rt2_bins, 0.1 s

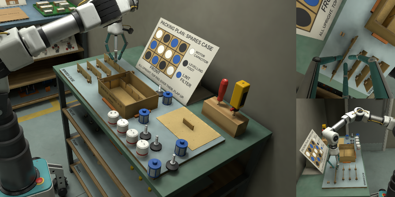R 577 130 85, 0 0 -100, -99 -16 0, 22, tips 0 -18 199, 15 9 199, -15 8 199. Base. Camera 111 -1102 764, 39 72 -57, 90 -44 7

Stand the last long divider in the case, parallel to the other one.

0 128 128 125 128 128 128 224 128 128 128 128 128 128 128 128 128 128 128 128
